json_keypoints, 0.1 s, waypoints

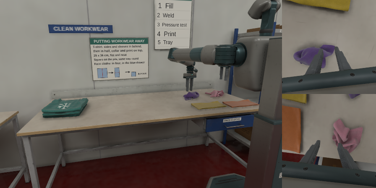R 697 -244 997, 0 0 -100, 100 0 0, 60. L 699 121 906, -1 0 -100, -31 95 1, 39. Base. Camera -812 908 1285, 95 -19 -24, -20 -98 -2
{"right": {"points": [696.9, -243.9, 1117.5, 657.1, -244.0, 997.4, 736.9, -243.6, 997.5]}, "left": {"points": [700.0, 120.1, 1025.7, 690.2, 148.5, 905.8, 708.4, 92.5, 905.5]}, "base": [0.0, 0.0, 0.000]}

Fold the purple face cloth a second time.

{"right": {"points": [697.9, -243.9, 1117.4, 657.1, -243.9, 997.7, 736.9, -243.5, 997.1]}, "left": {"points": [701.1, 121.9, 1009.2, 695.5, 151.3, 889.3, 707.5, 93.6, 889.1]}, "base": [0.5, 0.4, 0.000]}
